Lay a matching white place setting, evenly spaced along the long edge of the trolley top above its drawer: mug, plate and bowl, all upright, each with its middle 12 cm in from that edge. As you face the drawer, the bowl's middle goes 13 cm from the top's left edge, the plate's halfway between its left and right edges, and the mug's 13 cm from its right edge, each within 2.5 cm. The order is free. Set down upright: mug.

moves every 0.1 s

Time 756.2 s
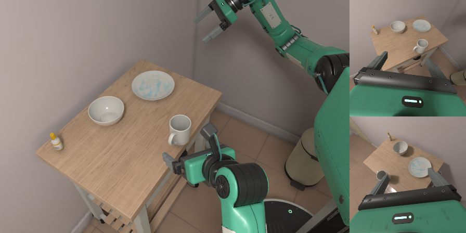C550 R521631465425564486480498598110e621665493 L507641345460559571590513541110e540662231

R501499499500500500494 L501499499
R501504494500499500500
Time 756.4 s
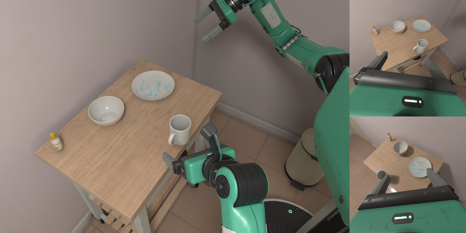C550 R521631465425564486480498598104e621665493 L507641345460559570590513541110e540662231

R500511487500497500500
R499521478500495501500
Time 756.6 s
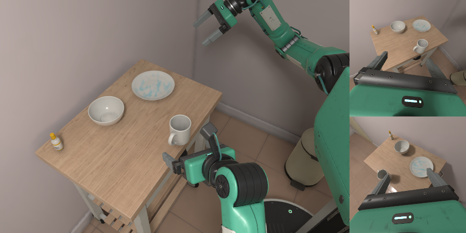C550 R521635462425564484477498597104e622666492 L507641345460559570590513541110e539662231

R498530471499493501500
R498537465499492501500
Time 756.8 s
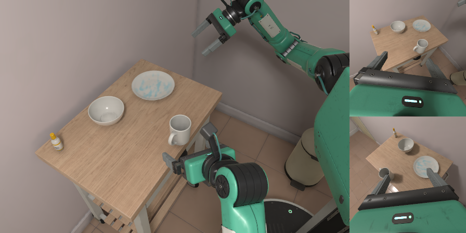C550 R520642455426564479472499596104e623670490 L507641345460559570590513541110e539662231

R498539463499491501500
R498539462499490501500
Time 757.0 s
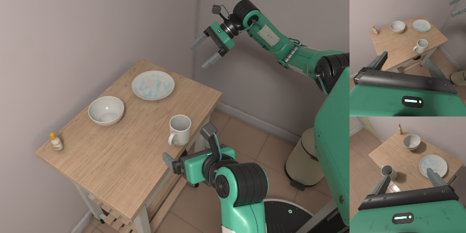C550 R519650447427563474466499594104e625675487 L507641345460559570590513541110e539662232

R498539462499490501500
R498539462499491501500
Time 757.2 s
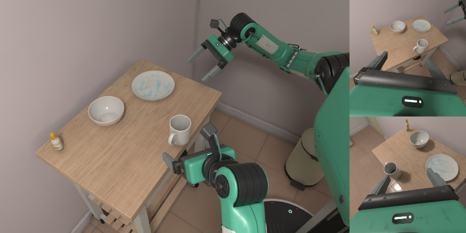C550 R518659440429563469459499591104e626680484 L507641345460559570590513541110e539662232

R498539462499491501500
R498539462499491502500
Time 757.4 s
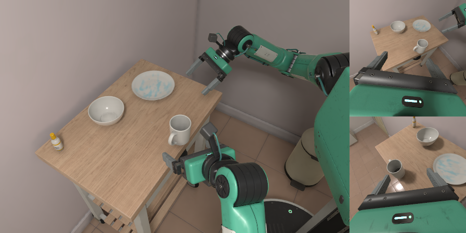C550 R517668432430562464453499588104e628683482 L507641345460559570590513541110e539662232

R498539463499491501500
R499537464499491501500
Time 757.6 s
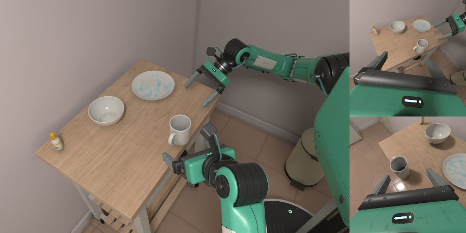C550 R517676424432561459448499585104e629687479 L507641345460559570590513541110e539662232

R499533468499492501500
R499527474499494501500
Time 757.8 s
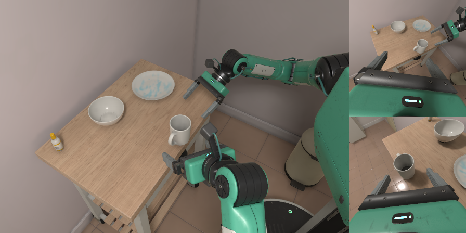C550 R516683418434560455443500582104e629690476 L507641345460559570590513541110e539662232

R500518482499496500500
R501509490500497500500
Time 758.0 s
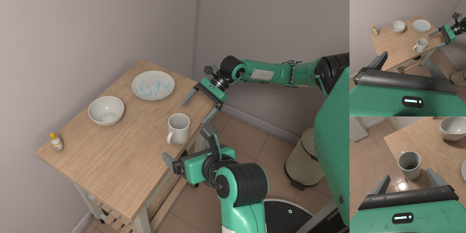C550 R516687415435560453441500581104e629692474 L507641345460559570590513541110e539662232

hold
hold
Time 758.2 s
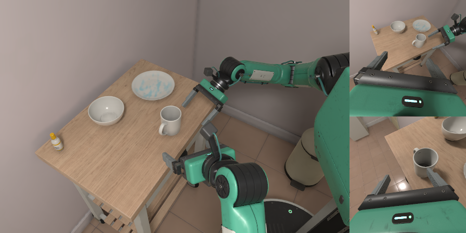C550 R516687414436560452440500580104e629692474 L507641345460559570590513541110e539662232

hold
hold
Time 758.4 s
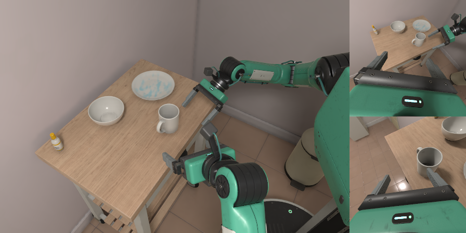C550 R516687414436560452440500580104e629692474 L507641345460559570590513541110e539662232

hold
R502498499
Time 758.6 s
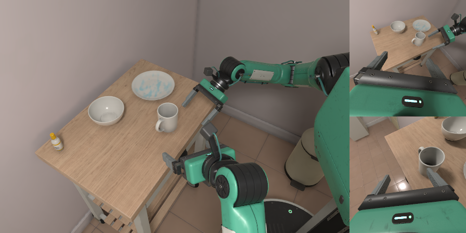C550 R516687414436560452440500580104e629692474 L507641345460559570590513541110e539662232

hold
hold
R500499500
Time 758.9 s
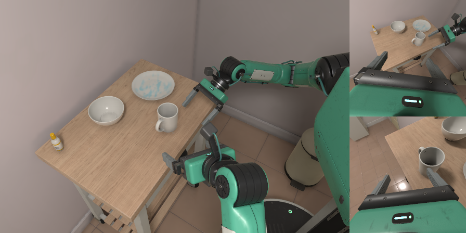C550 R516687414436560453440500580104e629692474 L507641345460559570590513541110e539662232

R494499508499502501500
R487499517499504501500
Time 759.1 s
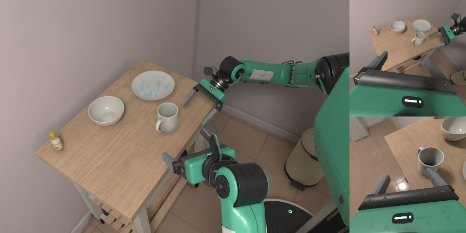C550 R516687415436560453441500580104e629692474 L507641345460559570590513541110e539662232

R480499525500506501500
R477499529500507501500
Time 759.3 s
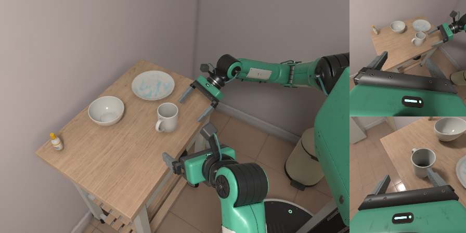C550 R511687421433559455445500583104e628692475 L507641345460559570590513541110e539662232

R481499525500507501500
R488499516
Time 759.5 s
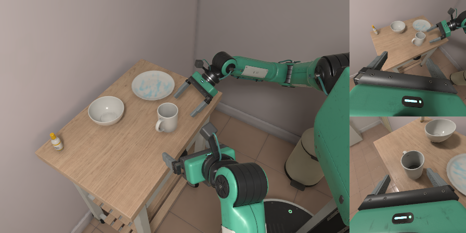C550 R506687427430559458449500586104e626692475 L507641345460559570590513541110e539662232

R494498507500502501500
hold
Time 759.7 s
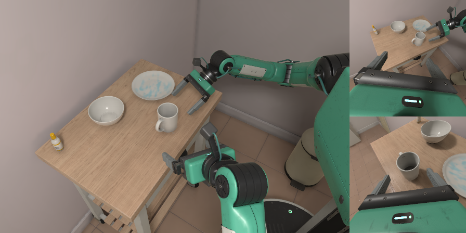C550 R505687429430558459450500587104e625692475 L507641345460559570590513541110e539662232

hold
hold
hold
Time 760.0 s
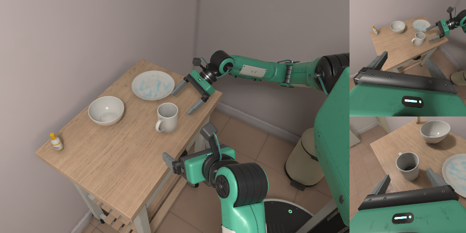C550 R504687429429558460450500587104e625692475 L507641345460559570590513541110e539662232

R495505496
R488512491
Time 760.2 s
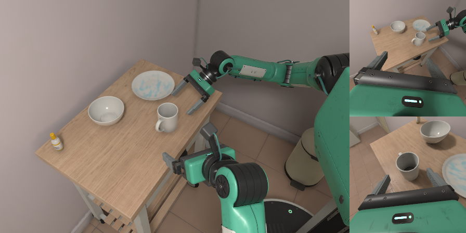C550 R504688428429558460450500587104e625692475 L507641345460559570590513541110e539662232

R481518487
R477521485
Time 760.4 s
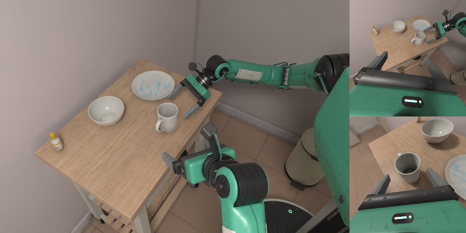C550 R500691426429558460450500587104e621694473 L507641345460559570590513541110e539662232

R477521485
R480518487
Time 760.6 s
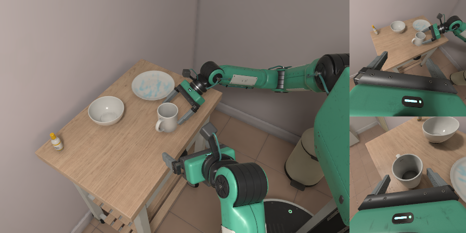C550 R494696423429558460450500587104e617697470 L507641345460559570590513541110e539662232

R486513490
R491508493500500500460
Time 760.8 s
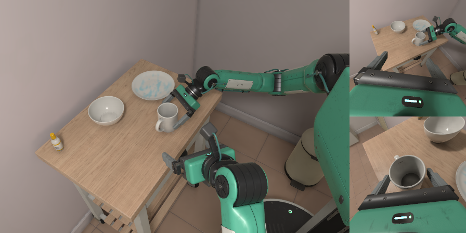C550 R491699421429558460450500587104e614699468 L507641345460559570590513541110e539662232

R495504496500500500460
R498501498500500500460
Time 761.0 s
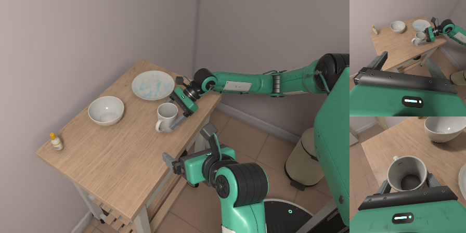C550 R489701420429558460450500587077e613699467 L507641345460559570590513541110e539662232

R501500498500500500460
R501500499500500500490
R501500499500500500490
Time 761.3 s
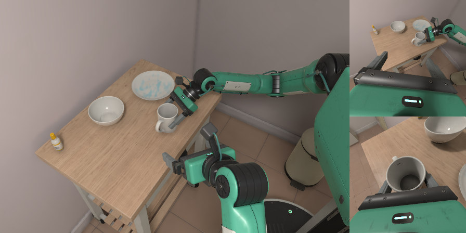C550 R489701420429558460450500587076e612700467 L507641345460559570590513541110e539662232

R501499499500500500490
R501494498
R501487498
